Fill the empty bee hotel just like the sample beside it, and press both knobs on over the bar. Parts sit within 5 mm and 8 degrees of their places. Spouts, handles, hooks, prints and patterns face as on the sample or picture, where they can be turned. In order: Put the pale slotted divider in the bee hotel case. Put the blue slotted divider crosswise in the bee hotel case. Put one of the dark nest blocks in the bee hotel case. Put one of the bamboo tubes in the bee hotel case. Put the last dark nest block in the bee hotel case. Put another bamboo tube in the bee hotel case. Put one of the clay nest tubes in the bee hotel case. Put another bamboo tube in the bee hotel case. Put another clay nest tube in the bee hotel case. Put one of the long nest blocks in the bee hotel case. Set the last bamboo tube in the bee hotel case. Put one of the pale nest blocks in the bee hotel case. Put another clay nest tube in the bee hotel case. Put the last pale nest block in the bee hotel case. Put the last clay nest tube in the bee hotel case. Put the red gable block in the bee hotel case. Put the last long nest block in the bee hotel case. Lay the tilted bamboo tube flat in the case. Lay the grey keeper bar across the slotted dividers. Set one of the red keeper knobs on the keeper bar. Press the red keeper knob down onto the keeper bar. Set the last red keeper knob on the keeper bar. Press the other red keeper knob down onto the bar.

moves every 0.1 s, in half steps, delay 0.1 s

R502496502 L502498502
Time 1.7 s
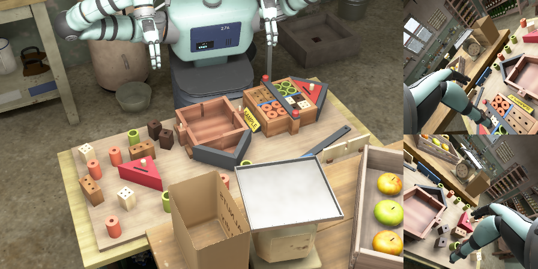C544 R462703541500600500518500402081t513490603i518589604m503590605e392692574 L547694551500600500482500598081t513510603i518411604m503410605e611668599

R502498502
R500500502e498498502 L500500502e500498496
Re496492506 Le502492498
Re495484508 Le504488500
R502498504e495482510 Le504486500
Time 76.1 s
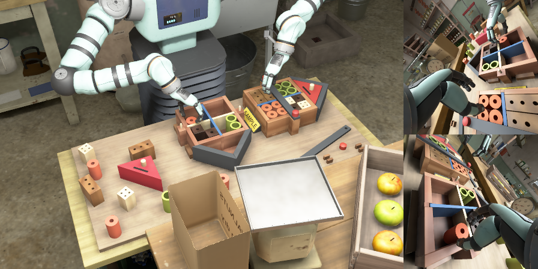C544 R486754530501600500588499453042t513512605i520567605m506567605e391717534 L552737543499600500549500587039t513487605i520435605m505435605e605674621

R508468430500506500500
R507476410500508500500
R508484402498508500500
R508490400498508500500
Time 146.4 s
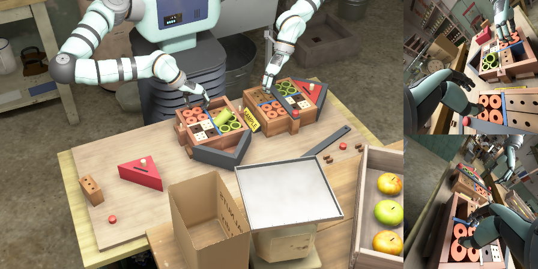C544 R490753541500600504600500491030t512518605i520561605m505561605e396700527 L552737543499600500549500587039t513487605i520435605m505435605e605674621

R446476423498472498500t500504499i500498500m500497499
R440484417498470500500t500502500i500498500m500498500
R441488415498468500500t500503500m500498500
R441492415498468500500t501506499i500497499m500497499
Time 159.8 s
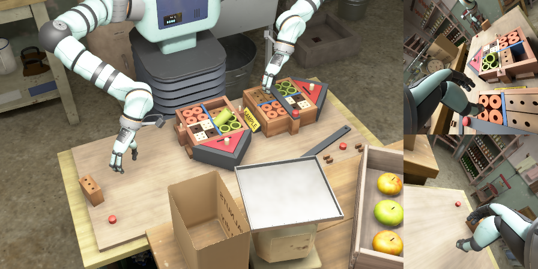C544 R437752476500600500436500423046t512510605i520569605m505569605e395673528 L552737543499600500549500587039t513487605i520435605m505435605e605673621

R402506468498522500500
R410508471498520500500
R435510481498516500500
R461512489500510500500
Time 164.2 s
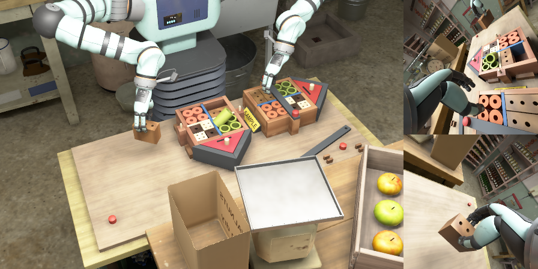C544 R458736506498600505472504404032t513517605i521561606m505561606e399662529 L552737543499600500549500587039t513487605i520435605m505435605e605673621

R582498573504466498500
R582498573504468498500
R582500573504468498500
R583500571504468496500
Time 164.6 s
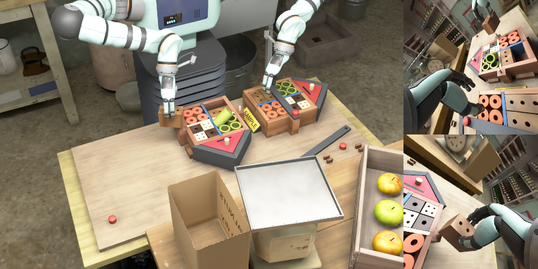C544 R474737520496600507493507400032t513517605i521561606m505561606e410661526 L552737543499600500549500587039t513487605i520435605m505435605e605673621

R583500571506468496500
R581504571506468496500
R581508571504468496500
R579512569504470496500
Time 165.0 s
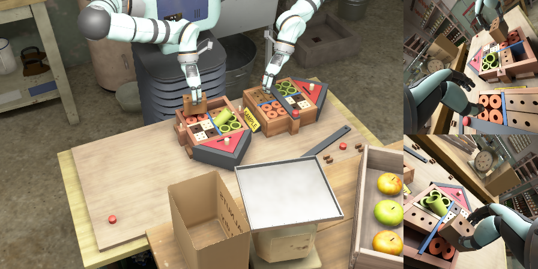C544 R493738535496599509518510402032t513517605i521561606m505561606e428662525 L552737543499600500549500587039t513487605i520435605m505435605e605673621

R564514557504476496500
R541516537504484498500
R520514520502492498500
R505508506500496498500
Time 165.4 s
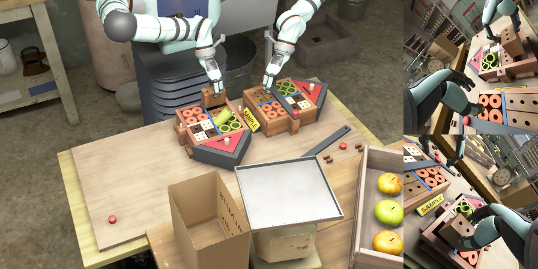C544 R507742548495599511536513407032t513517605i521561606m505561606e444667526 L552737543499600500549500587039t513487605i520435605m505435605e605673621

hold
R496498502
hold
hold
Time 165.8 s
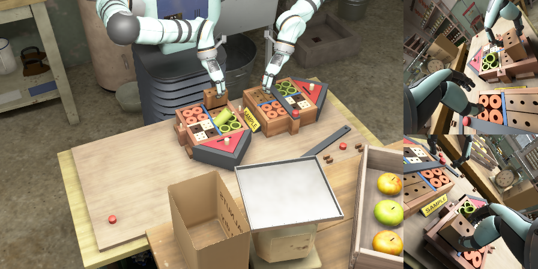C544 R508743548495599511537512408032t513517605i521561606m505561606e444668526 L552737543499600500549500587039t513487605i520435605m505435605e605673621

hold
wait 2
R494498500
hold
hold
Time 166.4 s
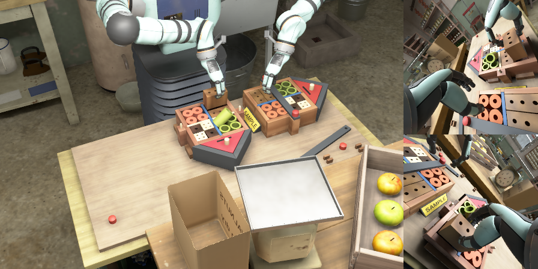C544 R507743548495599511537512408032t513517605i521561606m505561606e444668526 L552737543499600500549500587039t513487605i520435605m505435605e605673621

hold
R498498502
R498502502
R498504502500500502500
R498504502
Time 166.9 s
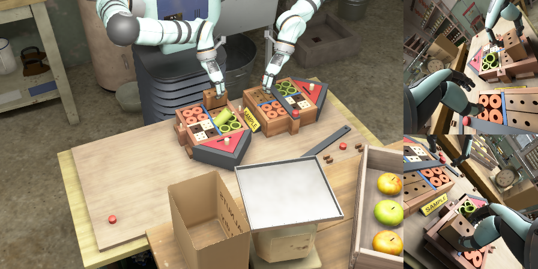C544 R507744548494599511537512408032t513517605i521561606m505561606e444668526 L552737543499600500549500587039t513487605i520435605m505435605e605673621

R498502500
R498504500
R496512502494500498500
R494522505488500495500
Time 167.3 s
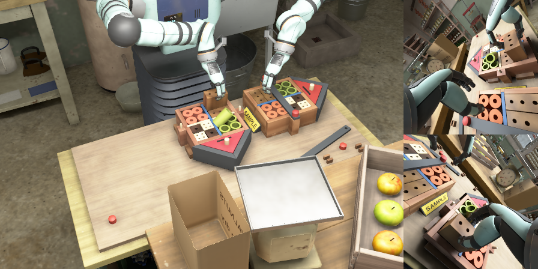C544 R508745548495599510537512408032t514516605i521561606m505561605e445669525 L552737543499600500549500587039t513487605i520435605m505435605e605673621

R491534509486500495500
R493540511485500493500t499509499i499496499m500496499e526536502
R495536510t500503500i500499500m500499500
R498528506496500498500t501500500i500501500m500501500
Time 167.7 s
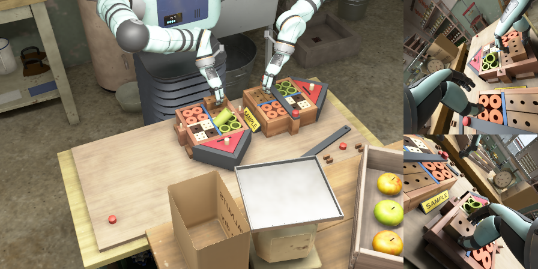C544 R507753549499600501537501407032t513516605i520561606m505561606e450674526 L552737543499600500549500587039t513487605i520435605m505435605e605673621

R496516502t501499500i500502500m500501500
Rt501498500i500502500m500502500
Rt500497500i500504500m500503500
R498498502m500503500
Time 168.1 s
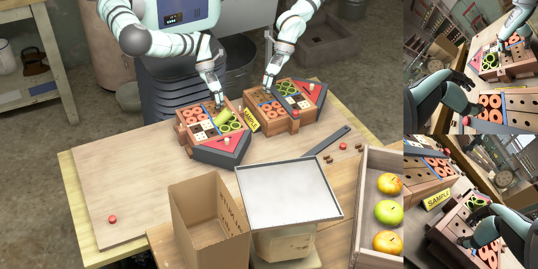C544 R507757549499600500537500407036t514514605i521563606m505563606e451678526 L552737543499600500549500587039t513487605i520435605m505435605e605673621

Rt499499500
hold
R498494502 Lt500502500i500497500m500497500
R498480500 Lt500503500i500496500
R496460500500498500500 L496498500500498500500m500497500
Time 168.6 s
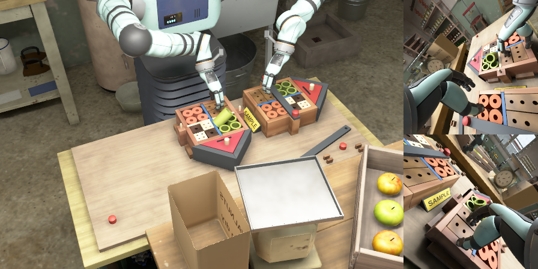C544 R507756549499600500537500407040t513513605i521566606m505565606e451677526 L552737543499600500549500587040t513487605i520435605m505434605e605673621

R489432493500496500500i499499500 L488498499497492508500
R479410484500492500500 L480502496493486517500
R461414467500484500500 L474504494492480521500
R440434447500476500500 L470506494492478525500
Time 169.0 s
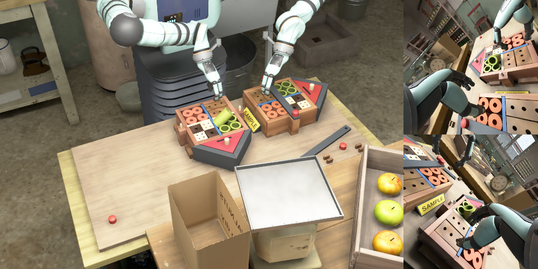C544 R504741546499600500542500409040t513513605i520565606m505565606e438665525 L550738542491600496541507591046t513490605i520432605m505431605e605676621

R425464432500470500500 L469506491492476527500
R420486425500466500500 L471506492494476528500
R418496425500466500500 L471508492496478530500
R416498425500466500500 L472508494496478530500
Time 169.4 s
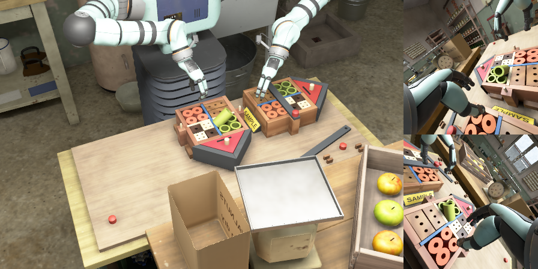C544 R488734531500600500562500421040t513513605i520565606m505565606e402668526 L543740539472595488522518596046t513490605i520431605m505431605e606684622

R416498427500466500500 L472506494498478530500
R415498431500466500500 L472508494500480530500
R417500433500466500500 L474508494500480530500
R423504436498468500500 L472508494500480530500
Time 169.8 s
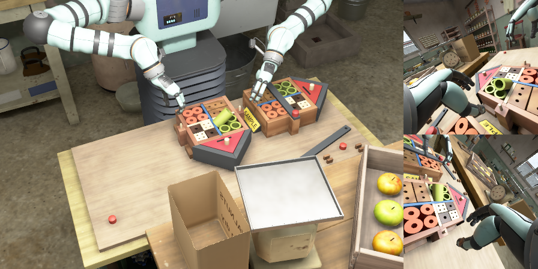C544 R469734515500600501579501439040t513513605i520565606m505565606e378669539 L536742537454587482502522598046t513490605i520431605m505431605e606696622

R444510451498476500500 L471510492501480532500
R466514473498484500500 L471512492501482532500
R485508489 L467516489502482530500
L461520487504484528500
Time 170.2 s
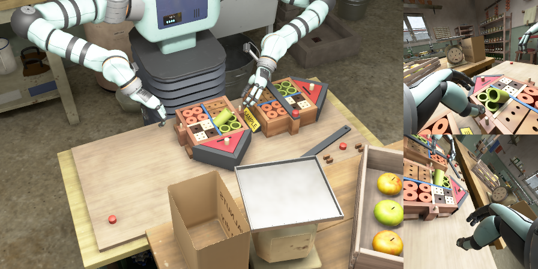C544 R459737506501600500588499452040t513513605i520565606m505565606e373670543 L530744535439576476485519597046t513490605i520431605m505431605e604707622

L465522489502490520500
L471520492501494510500
L482512497
hold
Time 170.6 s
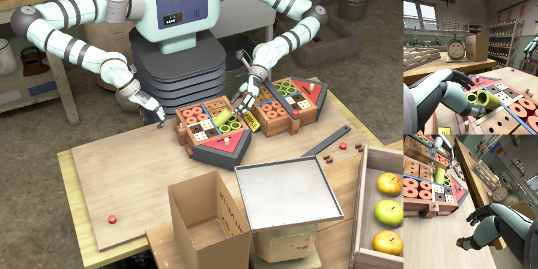C544 R459737506500600500588500453040t513513605i520565606m505565606e373670543 L522749532430566472474513596046t513490605i520431605m505431605e598722620

hold
hold
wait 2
R502498504
hold
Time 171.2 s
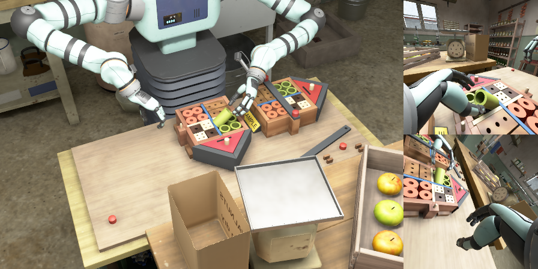C544 R459737506500600500588500453040t513513605i520565606m505565606e373670543 L522749532431566471474514595046t513490605i520431605m505431605e598723620

hold
hold
L494504500
L486510497t500496500i500503500m500503500
L484512497t500494500i500505500m500505500
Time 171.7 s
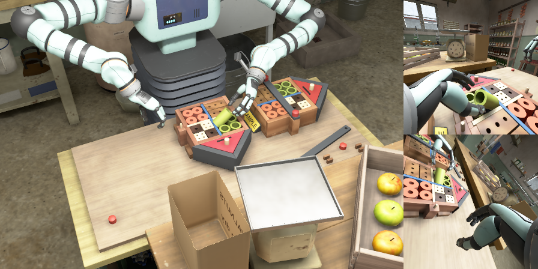C544 R459737506500600500588500453040t513513605i520565606m505565606e373670543 L521750532431566471474514596046t513490605i520431605m505431605e597724619

L486510497i500505500m500505500
L490504499t500495500i500505500m500505500
Lt500496500i500506500m500505500
Lt500496500i500506500m500505500
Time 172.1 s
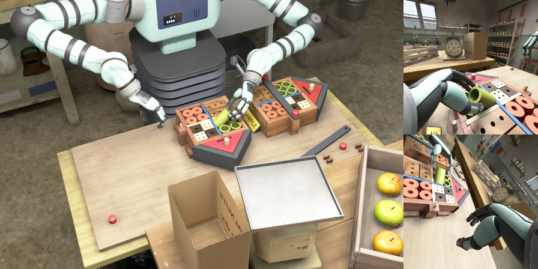C544 R459737506500600500588500453040t513513605i520565606m505565606e373670543 L518752531431566471474514596034t513484605i520437606m505438605e595727618

Lt500501500i500501500m500505500
Lt500496499i499502499m500501499
Lt501491498i499503499m500502499
Lt501490498i499504499m500501499
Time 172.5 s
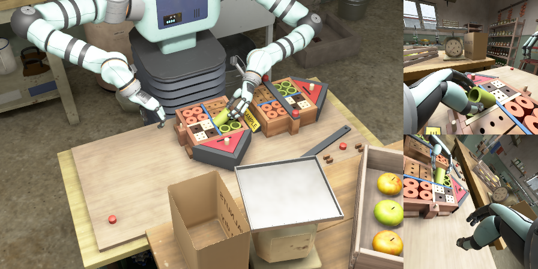C544 R459737506500600500588500453040t513513605i520565606m505565606e373670543 L518752531431566471474514595032t513484605i520440605m505440605e595727618

L502494502503502492500m500502499e505482486
L502490504505500484500i500505499m500503499
L498486502508500477500t500493499
L492482499510500471500
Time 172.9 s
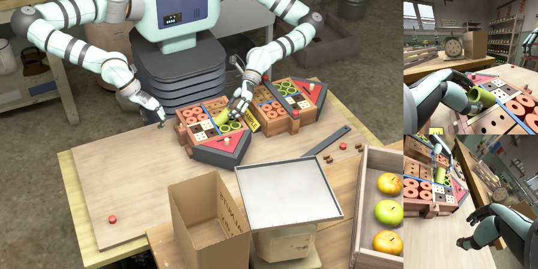C544 R459737506500600500588500453040t513513605i520565606m505565606e373670543 L519752531434571473475513596030t513482604i520439605m505440605e596724616

L490482499513500469500e495454441
L490482497513500467500t501491498i499505499m500504499
L488484497513500467500t501490498i499506499
L486484497513500469500t501489498m500505499
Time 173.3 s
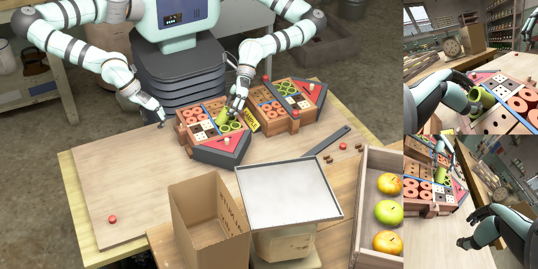C544 R459737506500600500588500453040t513513605i520565606m505565606e373670543 L517749530455587481478510597030t512482604i520440605m505440605e593713602

L486488499512500471500
L486490499510500475500
L492494499505500486500t501490498m500504499
Lt501493499i499505499m500503499
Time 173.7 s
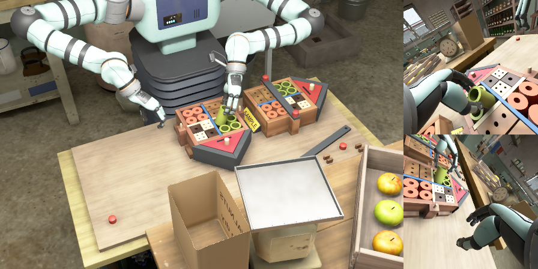C544 R459737506500600500588500453040t513513605i520565606m505565606e373670543 L515747530474596488479507598030t512482604i520440605m505440605e588708592

hold
L502498502500500500500
L500498502500500498500
L496496502503500490500
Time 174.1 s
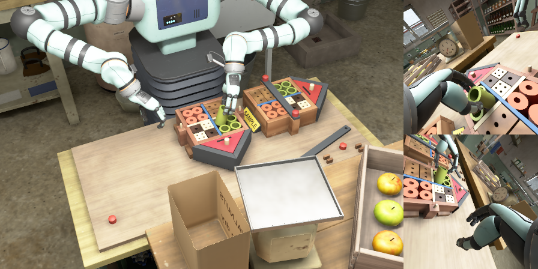C544 R459737506500600500588500453040t513513605i520565606m505565606e373670543 L515747529474596489479506598030t513483604i520440605m505440605e588708592

L490496499506500480500
L484502497508500475500
L482510495510500471500
L486520495510498475500
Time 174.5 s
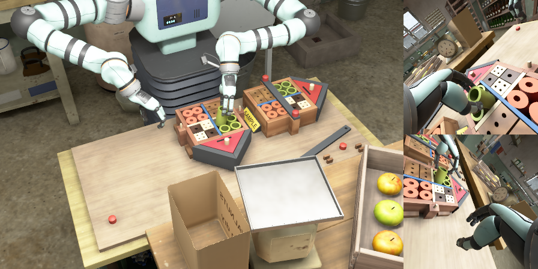C544 R459737506500600500588500453040t513513605i520565606m505565606e373670543 L513748529489599493480504598030t513483604i520440605m505440605e580704583

L490530499507500483500t500494499i500503499m500502499
L494530502503500490500t500498500i500501500m500501500
R504496504 L498524502500500496500t500501500i500499500m500499500
L502514504t500501500i500499500m500499500
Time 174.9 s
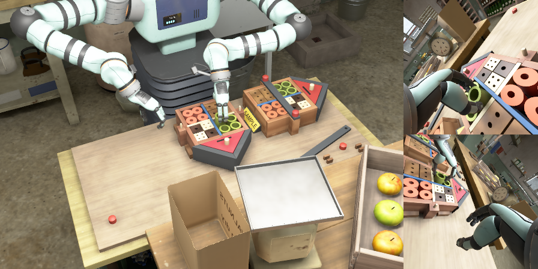C544 R459737506500600500588500453040t513513605i520565606m505565606e373670543 L511755528501600498480502598031t513483604i520439605m505440605e575706580

Lt500502500i500498500m500498500
L500498502t500502500i500497500m500497500
Lt500502500m500497500
Lm500497500
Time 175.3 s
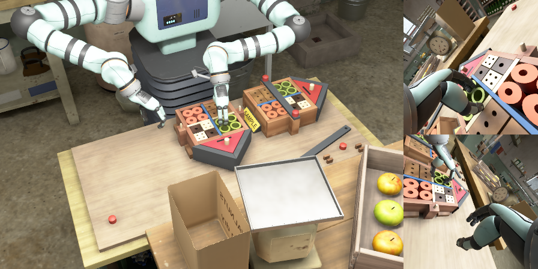C544 R459737506500600500588500453040t513513605i520565606m505565606e373670543 L511757528502600498480502598036t513485604i520437605m505437605e575707580

hold
L502494502t500497500i500502500m500502500
L508486503t500495500i499502500
L518476501500498500500t500498500i500502500m500502500
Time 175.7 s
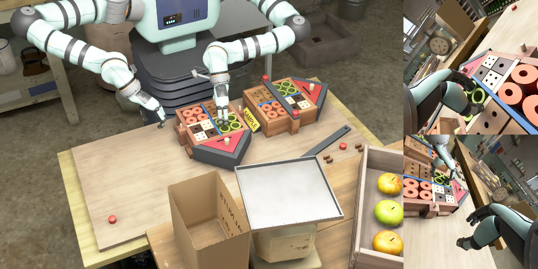C544 R459737506500600500588500453040t513513605i520565606m505565606e373670543 L511755528501600498480502598034t513484604i520437605m505437605e576706581

L546476496500492500500t500497500i500502500m500501500
L579482488500486500500t500501500i500501500
L597488486500484500500e551480540
L601492486500484502500t500501500
